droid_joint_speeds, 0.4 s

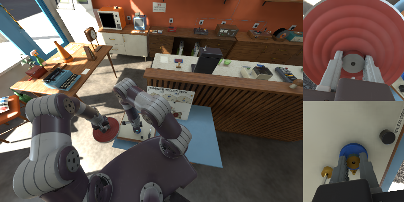R joints -21 46 32 108 -2 -5 132, 327 -84 96, 0 0 -100, -95 32 1, 22. L joints -10 30 35 96 -1 20 11, 419 125 192, 0 0 -100, 0 -100 0, 38. Torso joints 861. Base. Camera 7 -36 927, 51 -29 -81, -49 -87 0

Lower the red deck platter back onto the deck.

[0.01, 0.06, -0.11, 0.07, -0.05, -0.03, 0.46, 0.83, 0.00, 0.00, 0.00, 0.00, 0.00, 0.00, 0.00, 0.71, 0.000, 0.000, 0.000, 0.000]
